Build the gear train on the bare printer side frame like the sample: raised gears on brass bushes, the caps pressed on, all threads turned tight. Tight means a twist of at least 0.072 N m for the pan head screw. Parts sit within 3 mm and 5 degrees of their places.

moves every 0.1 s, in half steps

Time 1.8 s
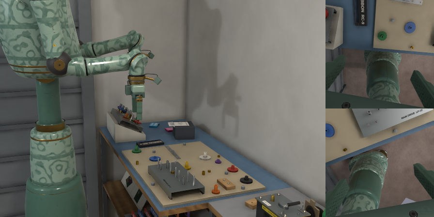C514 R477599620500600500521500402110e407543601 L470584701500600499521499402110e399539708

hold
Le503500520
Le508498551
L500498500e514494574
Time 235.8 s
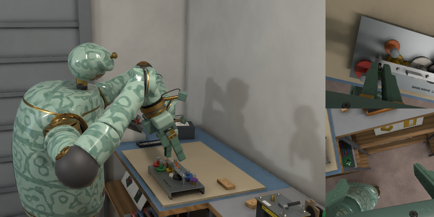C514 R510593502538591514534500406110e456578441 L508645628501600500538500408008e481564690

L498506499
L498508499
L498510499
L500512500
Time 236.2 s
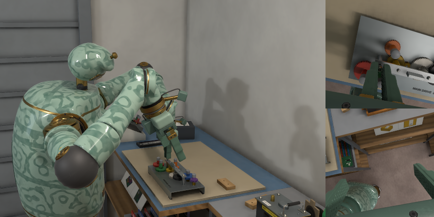C514 R510593502538591514534500406110e456578441 L508647628501600500538500408008e482565690

L500510500
L500506500
hold
L500498500500500500500
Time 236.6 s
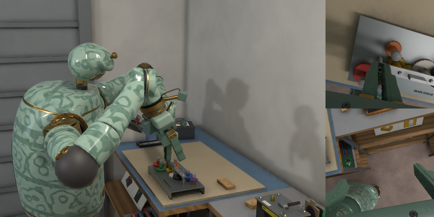C514 R510593502538591514534500406110e456578441 L508649628500600500538500408008e482566690

hold
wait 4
L499500497500514500500
L499502497502552501500
L498504499502588501500
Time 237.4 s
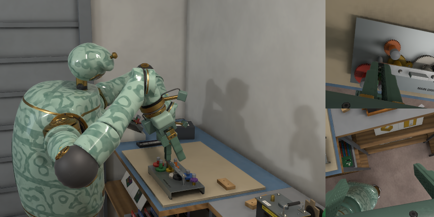C514 R510593502538591514534500406110e456578441 L508649628500600500523500403008e482566690

L500504500500604500500
L500504500500608500500
L500502500500608500500
L500502500502610501500
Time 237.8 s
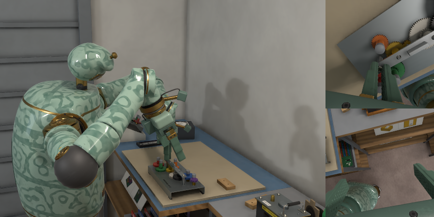C514 R510593502538591514534500406110e456578441 L508649628500600500448500415008e482571692

L500502500502608501500
L500504500500608500500
L500502500500608500500
L500502500500608500500
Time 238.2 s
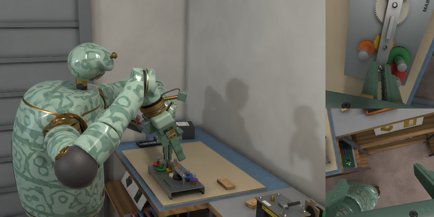C514 R510593502538591514534500406110e456578441 L508649628500600501402500478008e482576693

L500502500500608500500
L500502500500608500500
L500504500500608500500
L500504500502608501500
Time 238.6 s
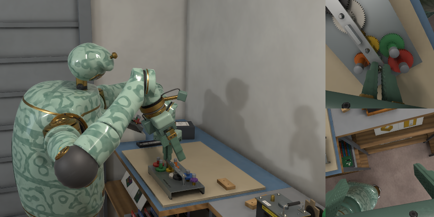C514 R510593502538591514534500406110e456578441 L508649628500600500416500554008e482580694

L500502500502608501500
L500502500500608500500
L500502500500610500500
L500502500500608500500
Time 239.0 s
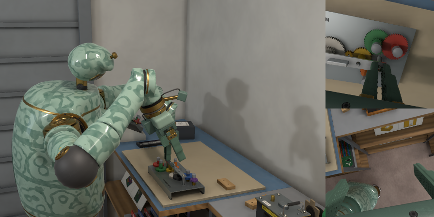C514 R510593502538591514534500406110e456578441 L508649628500600501480499598008e482584694

L500504500500608500500
L500504500500610500500
L500502500499608502500
L500502500499608502500
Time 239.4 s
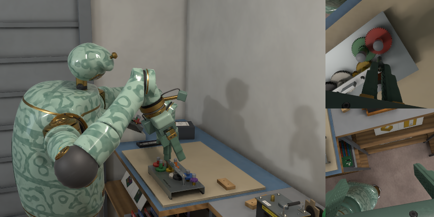C514 R510593502538591514534500406110e456578441 L508649628500600500555500583008e481589695

L500504500500608500500
L500504500500596500500
L500504500500558500500
hold
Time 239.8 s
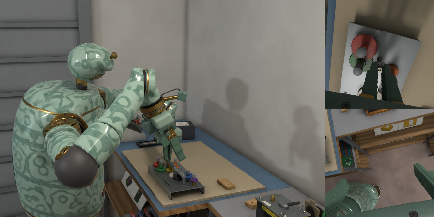C514 R510593502538591514534500406110e456578441 L508649628500600500594500534008e481592695

hold
L500500500
hold
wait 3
L500502500500456500510
